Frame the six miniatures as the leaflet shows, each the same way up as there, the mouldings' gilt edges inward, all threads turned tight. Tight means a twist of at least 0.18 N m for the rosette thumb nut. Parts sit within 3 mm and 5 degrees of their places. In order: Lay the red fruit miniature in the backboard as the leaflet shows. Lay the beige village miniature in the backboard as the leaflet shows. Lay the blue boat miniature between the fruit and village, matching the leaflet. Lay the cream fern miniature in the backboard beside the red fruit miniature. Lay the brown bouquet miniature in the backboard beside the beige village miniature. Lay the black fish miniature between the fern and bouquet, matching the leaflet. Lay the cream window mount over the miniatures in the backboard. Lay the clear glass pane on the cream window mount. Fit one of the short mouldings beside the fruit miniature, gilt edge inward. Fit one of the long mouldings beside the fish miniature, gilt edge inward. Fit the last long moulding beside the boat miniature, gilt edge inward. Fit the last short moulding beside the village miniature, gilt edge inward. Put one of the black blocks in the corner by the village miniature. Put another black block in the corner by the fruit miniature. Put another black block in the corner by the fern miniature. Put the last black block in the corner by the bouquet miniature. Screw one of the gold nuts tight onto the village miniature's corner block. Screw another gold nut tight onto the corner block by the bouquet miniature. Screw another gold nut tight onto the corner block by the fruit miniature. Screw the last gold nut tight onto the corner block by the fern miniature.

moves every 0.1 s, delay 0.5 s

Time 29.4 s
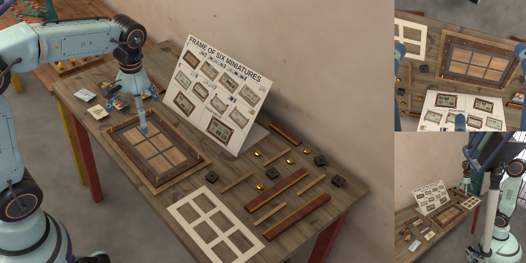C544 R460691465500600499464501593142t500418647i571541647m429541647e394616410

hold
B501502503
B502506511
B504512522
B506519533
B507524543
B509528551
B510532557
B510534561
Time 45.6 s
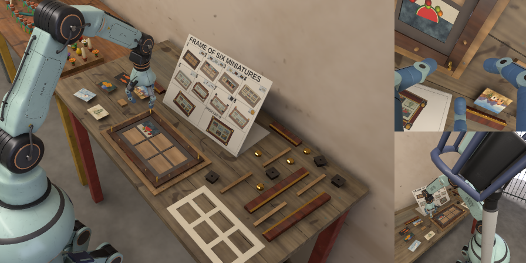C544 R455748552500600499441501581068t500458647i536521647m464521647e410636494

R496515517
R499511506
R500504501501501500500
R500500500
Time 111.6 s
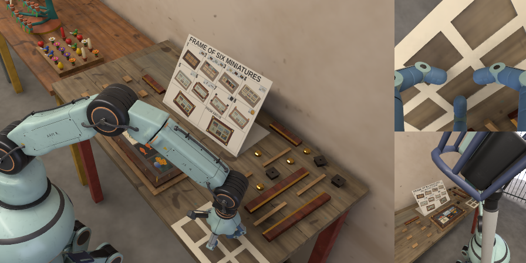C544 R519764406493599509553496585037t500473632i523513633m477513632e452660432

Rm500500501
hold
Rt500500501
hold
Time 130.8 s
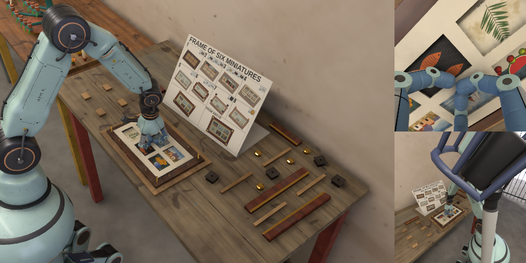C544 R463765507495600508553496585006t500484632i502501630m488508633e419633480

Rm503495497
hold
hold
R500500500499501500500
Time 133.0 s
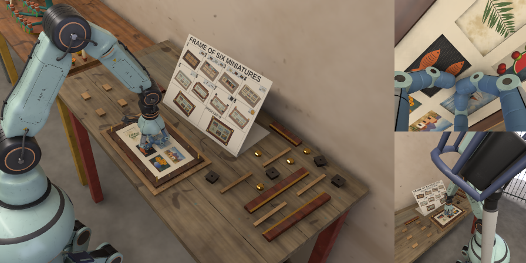C544 R464766506499600505555497583006t500484633i502501630m488508633e419634481

Rt500494501i509505502m497501501
Rt500496501
Rm502498500
hold
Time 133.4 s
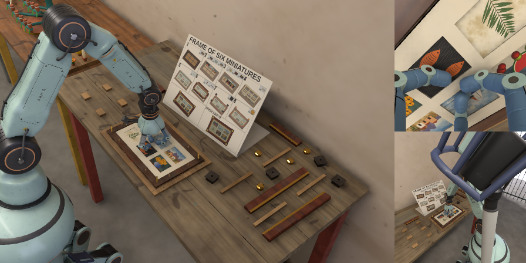C544 R464766506499600505555497583022t500477632i510506630m482512632e419634481

hold
hold
R500486500t500501500
R500471500
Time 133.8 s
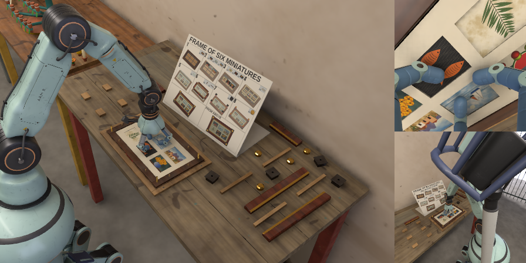C544 R464766507499600505555497583040t500470633i522513632m476514633e418634481

R499467500t500504500
R500473499t500504500
R501484500
hold
hold
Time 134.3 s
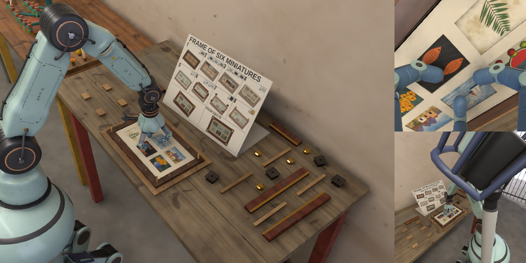C544 R464762507499600505555497583040t500469633i522513632m477513633e417632480

R500500500
hold
B503503498
B507508494
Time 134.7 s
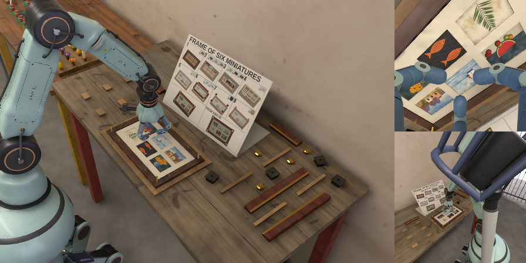C544 R464752506499600505556497583037t500473633i522513632m477513633e411628476

B512514489
B517520484
B521525481
B525529478
B527531476
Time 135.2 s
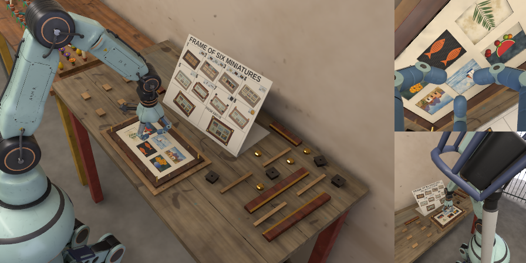C544 R464752507499600505556497583037t500473633i522513632m477513633e411628476

B529533474
B531535473
B531535473
B530534473
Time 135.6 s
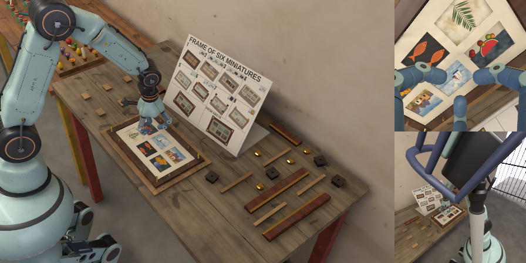C544 R464752515499600505560497580037t500473633i522513632m477513633e409628485

B528532474
B526529477
B522525481
B518521483
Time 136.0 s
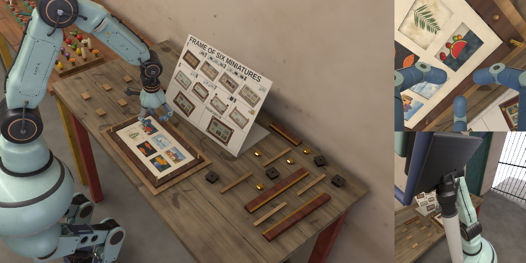C544 R465752527499600505566497575037t500473633i522513632m477513633e408628502

B514516487
B509511492
B504505497
hold
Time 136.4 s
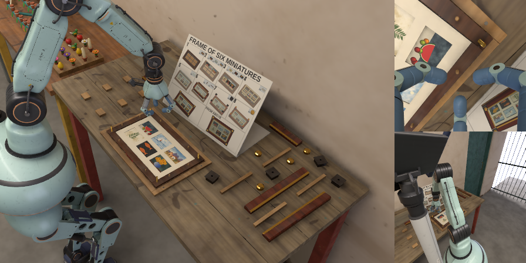C544 R467752539500600505572497570037t500473633i522513632m477513633e409628518

hold
hold
hold
hold
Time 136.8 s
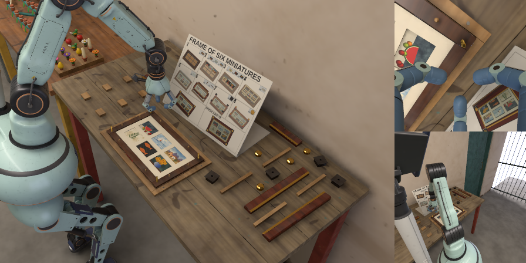C544 R468752544500600505574497567037t500473633i522513632m477513633e409628526

Rt500493504i507504505m494504505
Rt500469510i528516512m473516512
Rt500440505i554531507m446531507
Rt500433492i562536492m438536492
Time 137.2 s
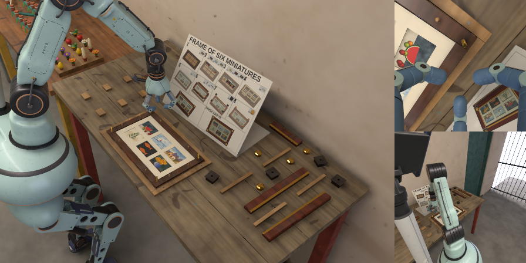C544 R468752543500600505574497567037t500473633i522513632m477513633e409628527

Rt500452486
Rt500476488i524514485m476513485
Rt500490493
Rm496502496
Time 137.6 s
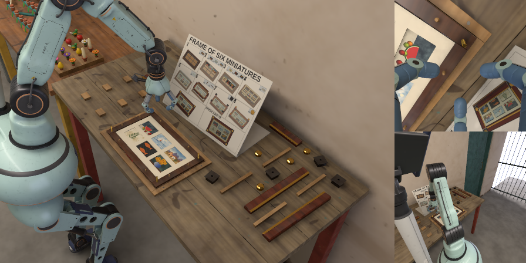C544 R468752543500600505574497567075t500454641i539522642m461523642e409628527

R500499500
R495491503499496501500
R489482507498491502500
R475484516494480503500
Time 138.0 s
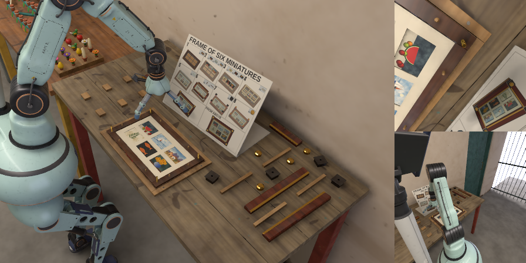C544 R468752543500600505574497567142t500394629i593554631m407554631e409628527

R460492527491469505500
R457496535488462506500
R461497541487460504500
R477497548488464502500
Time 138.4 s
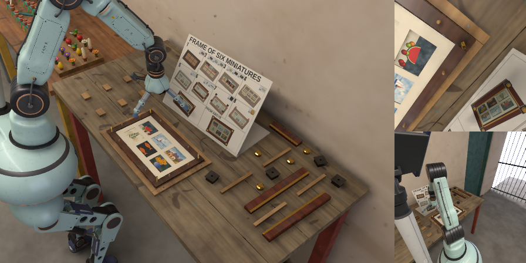C544 R467750544499600504571498570142t500391627i596555629m405555629e408627527

R495495554489469501500
R511495554492476500500
R520496554494480500500
R524496552495483499500
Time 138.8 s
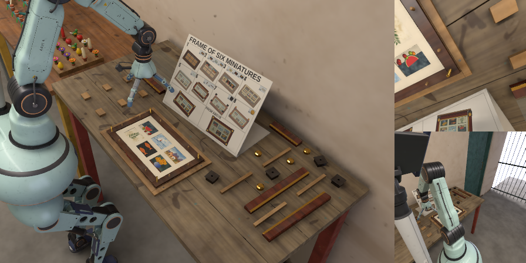C544 R451746557494599487530514594142t500391627i596555628m405555629e401625530

R525496552495483498500
R525496552495483497500
R525495551496483497500
R525495550496483497500
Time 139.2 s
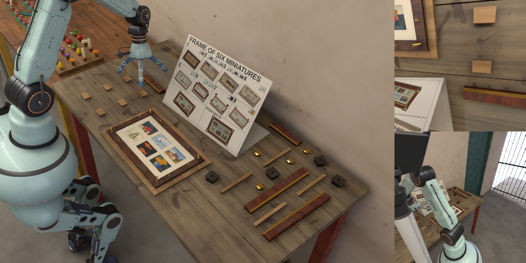C544 R452743579503596471488529595142t500391627i596555628m405555629e403630544

R524496549496483496500
R520497541497486496500
R514498530498490497500
R508499515499494498500
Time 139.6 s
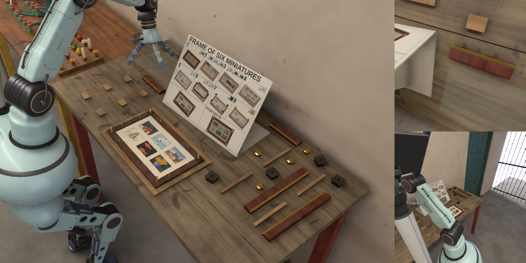C544 R463741602513592464465538586142t500391627i596555628m405555629e409643559

R504500505
hold
R500500500
R500500500
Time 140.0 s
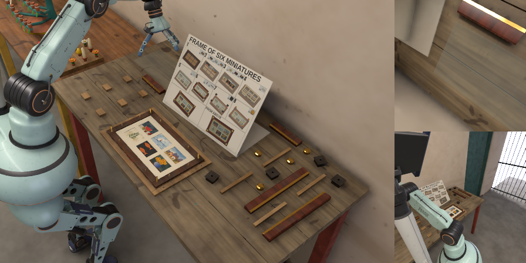C544 R473739621525590463449545573142t500391627i596555628m405555629e412658572

R501510500
R502523500
R502533500500499500500
R502537500
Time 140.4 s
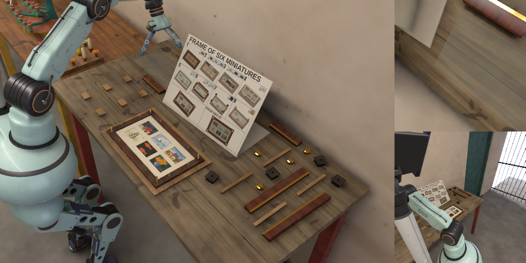C544 R475739623527589463446546571142t500391627i596555628m405555629e412662575

R502536499501499500500
R502530500
R501521500
R500514500
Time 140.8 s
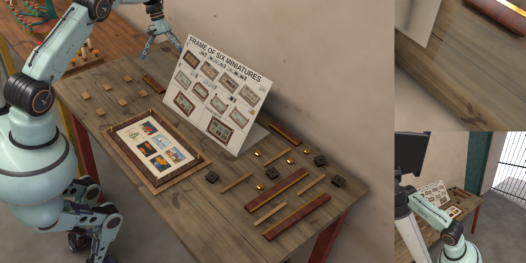C544 R475745623527589463446546571142t500391627i596555628m405555629e413664576

R500508500
R500506499
R500504500
R500502500
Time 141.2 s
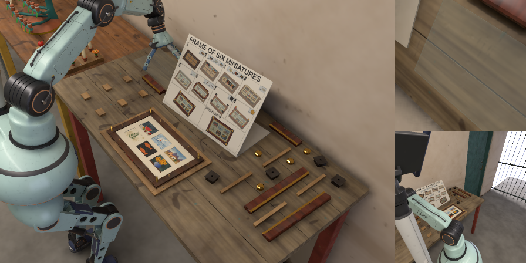C544 R476760623528589464445545571142t500391627i596555628m405555629e415669578

R500501500
hold
hold
R500500500499499499500t500510508i490494506m509495506
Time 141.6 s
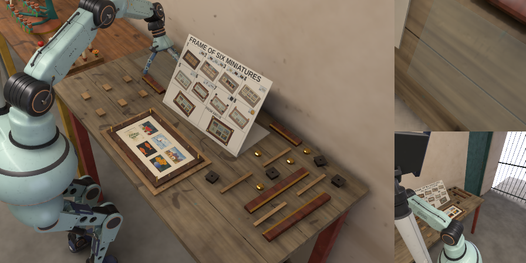C544 R476763623528589464445545571142t500391627i596555628m405555629e416671579

R500500501498499498500t500512510i488493508m512494508
R499499501498500498500t500512509i489494508m511494508
R499499500498500498500t500511509i489494509m510494508
R500500500497500498500t500510507i489495508m511494508
R500501501497500498500t500510507i487493509m511494508
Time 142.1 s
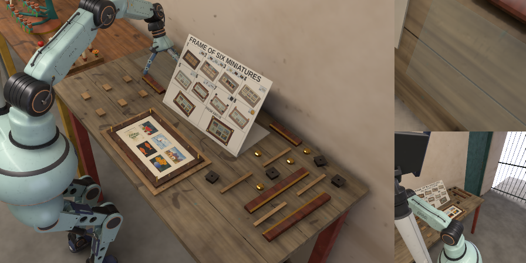C544 R476764623528589464445545570142t500392627i595555629m405554629e416672579

R500502500497500498500t500511505i486493509m512493508
R500502499497500498500t500509504i487494508m513494507
R500503499497500497500t500507501i486494506m514493505
R500504500497500497500t500504500i485493505m514494504
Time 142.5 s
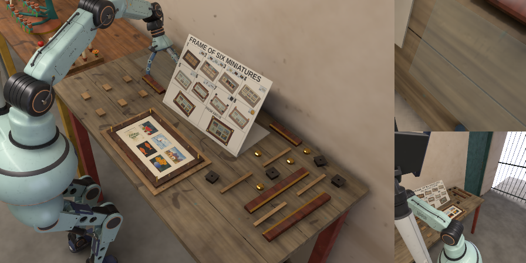C544 R476763623530587462446549569142t500407640i585549637m417548638e415672580

Rm510497503
Rt500501500i490498503m497505498
R501504500t500502500i502505498
R500505501t500504500i503505498
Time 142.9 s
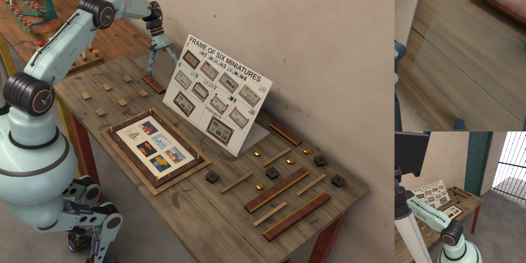C544 R475762624532586459447552567142t500420647i580544642m422543643e414674581

Rt500502500i503505498
R499505501t500502500
R498505502
Rt500501500
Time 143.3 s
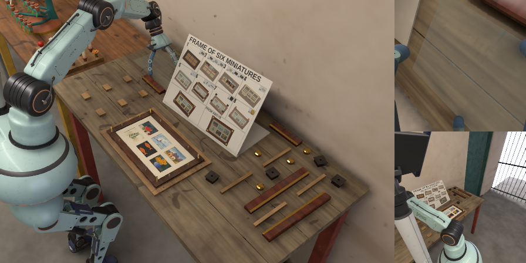C544 R475762624533585458448553567142t500423646i576541643m426540644e414675581

R498505502t500501500
R498505502m498505499
R498505502t500498500m505501502
R498505503t500502502i493501503m516495506
R498505503t500511503i482495506m527489507
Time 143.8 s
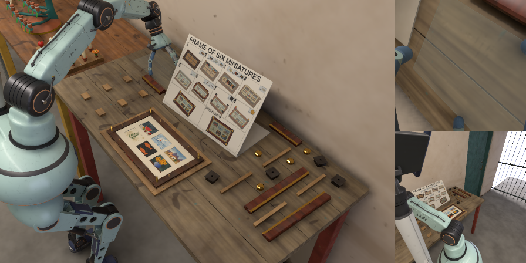C544 R475762624533584458448554567142t500427647i578540642m425540644e414675582

R497505502t500521503i470489508m538483506
Rt500520502i468488508m539484504
R499504500i468490508m539486504
R499503500
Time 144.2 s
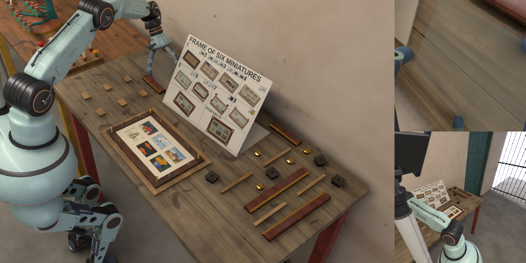C544 R475762624534584458448554566142t500427647i578540642m425539644e413675582

R499503500m538491503
R499503500
R498503501499500499500
R498502502496500496500
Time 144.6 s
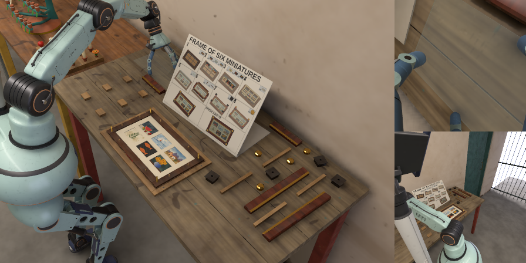C544 R474762626533584458448554566129t500445650i579535643m429530647e413676583

R497501502493500494500
R497500502492500493500i466494508
R497500503491500492500i467494508
R497500503491500492500
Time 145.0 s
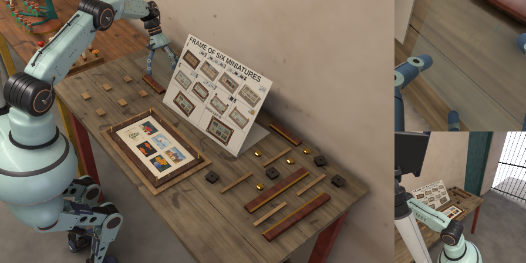C544 R474762626533584458448554566124t500451650i579533643m430527647e413677583

R497500503492500492500i467495508
Rt500499500m536494503
R499501501i467495508
hold
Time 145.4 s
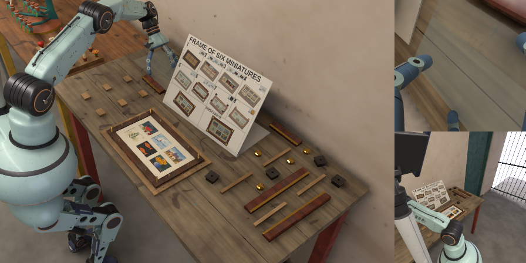C544 R473762627538578451452562561124t500451650i579532643m430526647e411682586

hold
hold
hold
hold
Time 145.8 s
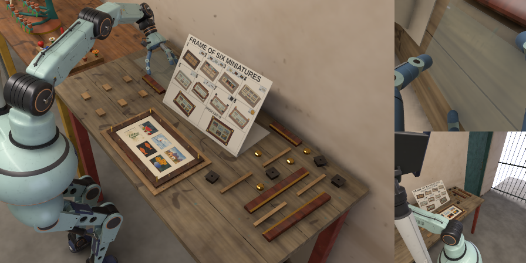C544 R472761628544569442457572554124t500450650i580532643m430525647e409690590

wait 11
R500499500
R500497500
R501490501
R500480501500500499500t500501500m537494503
R498465498i466492508m537493503
R493457493i466492508m538493503
R481465482
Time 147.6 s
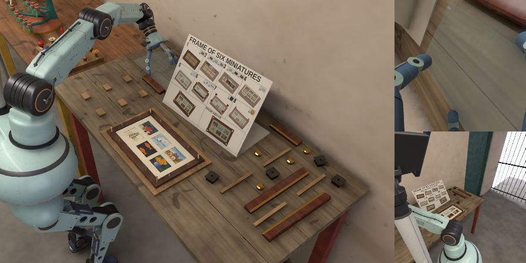C544 R472761628544569442457573554124t500450650i580532643m430525647e409690590

R467478469
R460490461
R457496458499500501500
R456500459
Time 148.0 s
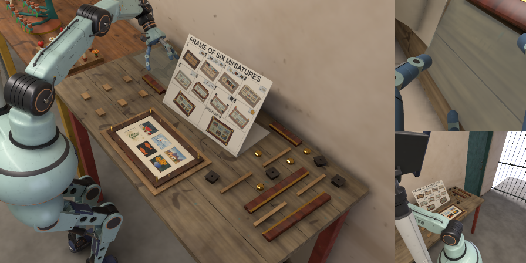C544 R472753627545568442458573554124t500450650i579534643m430525647e408684588

R457500459
R458499459
R460499457
R465500454
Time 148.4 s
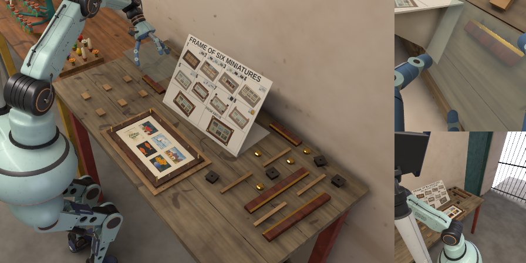C544 R460742616546568443458573554124t500451650i580534643m431525647e402660580

R470500451500501502500
R479500447
R489500444
R501500444
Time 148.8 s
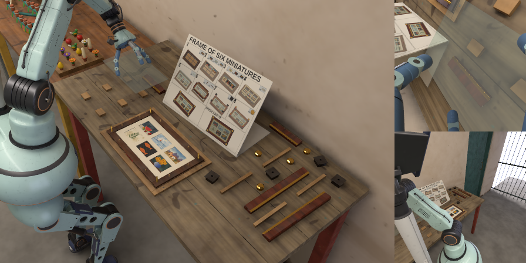C544 R441742598546568443458573553124t500451650i580534643m431525647e394644570

R511499444499500501500
R521499447
R528500450
R534500452
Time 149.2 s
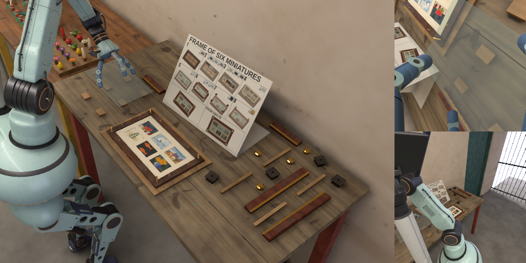C544 R427742577546569443457573553124t500451650i580534643m431525647e389633557

R537499455
R538499455
R538499455500500500500
R538499456
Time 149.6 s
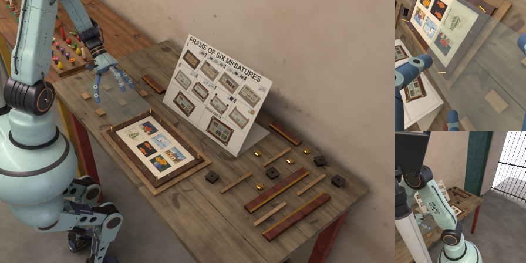C544 R431742553545569443456573553124t500451650i580534643m431525647e390625544

R538499455
R537499457499499500500
R535501459
R525508471
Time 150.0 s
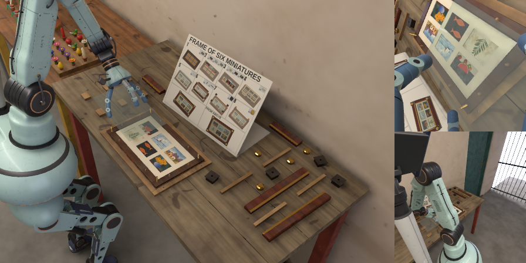C544 R446742532544569443456572553124t500451650i580534643m431525647e393623534

R514514485
R507511495
hold
hold
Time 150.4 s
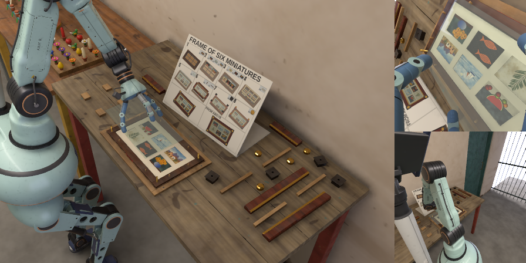C544 R461743512544570443455572553124t500451650i580534643m431525647e397623528

hold
hold
hold
hold
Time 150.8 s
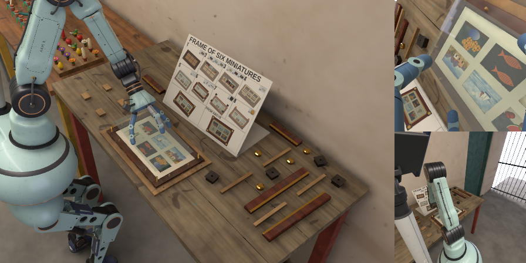C544 R468747503544569443455572552124t500451650i580534643m431525647e404625528

hold
hold
hold
hold
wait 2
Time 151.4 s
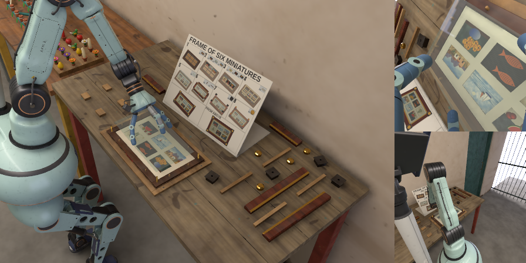C544 R468747503544569443455572552124t500451650i580534643m431525647e404625528

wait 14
R498507500504500503500
R497514500507500505500
R498515500505500504500
R499512500
R500507501
R501504501
R502502501
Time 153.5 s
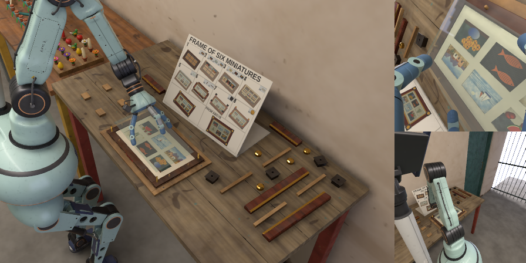C544 R468748503543571444454570554124t500451650i580534643m431525647e405626528

R502501502
R502501502
R502501501
R500501500
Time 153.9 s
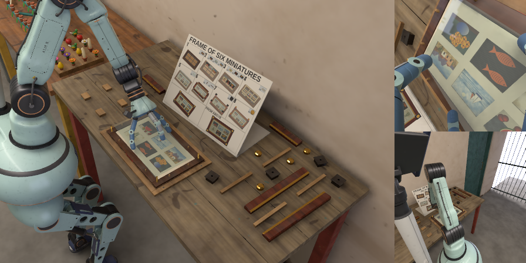C544 R467754503541575447451566557124t500451650i580534643m431525647e408627528

R499500499
R499500498
R500500497
hold
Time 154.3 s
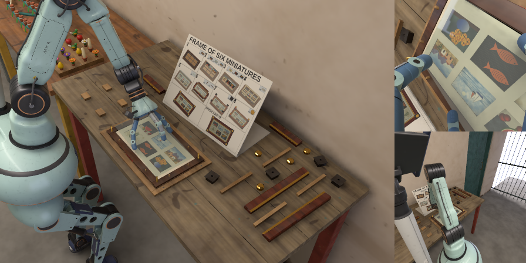C544 R468755504541575448451566557124t500451650i580534643m431525647e409628529

hold
R499499500
hold
hold
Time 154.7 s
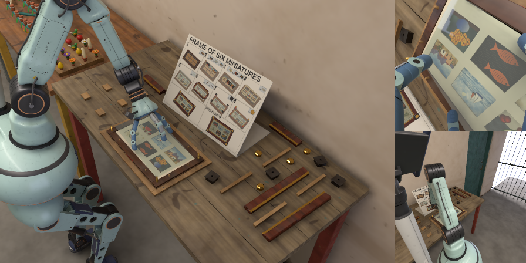C544 R469755504541575448451566557124t500451650i580534643m431525648e410628529

hold
R500500499
R501500498
R502500497
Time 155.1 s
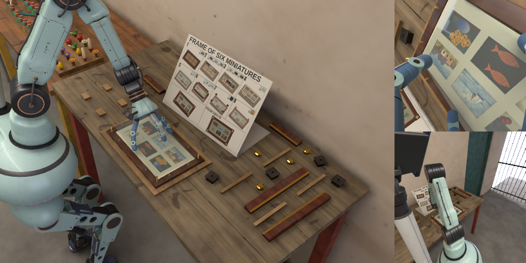C544 R469755503541575448451566557124t500451650i580534643m431525648e410628529

R502500496
R502499497
R502499497
R502500497
R500500500500500500500
hold
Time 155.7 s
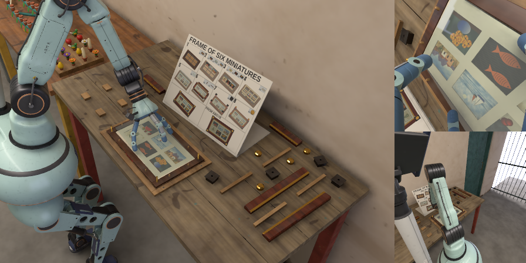C544 R469755503541575448451566557124t500451650i580534643m431525648e410628528

hold
hold
hold
hold
